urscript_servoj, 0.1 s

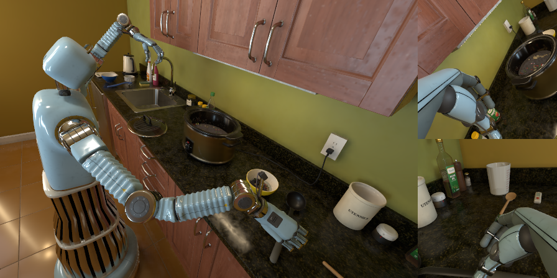R joints 25 67 20 58 40 -56 68, 549 -743 92, 63 27 -73, 24 -96 -15, 49, tips 16 57 128, 25 122 127, 7 122 127, -11 123 122, -27 125 106. L joints 99 82 -39 64 113 -96 -24, 530 311 419, 0 0 -100, -71 71 0, 46, tips 16 -58 127, 25 -120 127, 6 -121 127, -11 -121 123, -27 -124 106. Torso joints 371. Camera 25 -849 652, 58 63 -52, 78 -61 13
servoj([0.4283, 1.1678, 0.3548, 1.0192, 0.6918, -0.9702, 1.1922]) # right
rq_move(140) # right
set_thumb([0.016, 0.057, 0.128]) # right
set_index([0.025, 0.122, 0.127]) # right
set_middle([0.007, 0.122, 0.127]) # right
set_ring([-0.011, 0.123, 0.122]) # right
set_little([-0.027, 0.125, 0.106]) # right
servoj([1.7281, 1.4256, -0.6864, 1.1164, 1.9731, -1.6707, -0.4190]) # left
rq_move(147) # left
set_thumb([0.016, -0.058, 0.127]) # left
set_index([0.025, -0.120, 0.127]) # left
set_middle([0.006, -0.121, 0.127]) # left
set_ring([-0.011, -0.121, 0.123]) # left
set_little([-0.027, -0.124, 0.106]) # left
set_torso([0.371])

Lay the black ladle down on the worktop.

servoj([0.3545, 1.2198, 0.4256, 1.1478, 0.7251, -1.0782, 1.2322]) # right
rq_move(141) # right
set_thumb([0.016, 0.057, 0.127]) # right
set_middle([0.007, 0.123, 0.127]) # right
set_ring([-0.011, 0.123, 0.123]) # right
set_little([-0.027, 0.124, 0.106]) # right
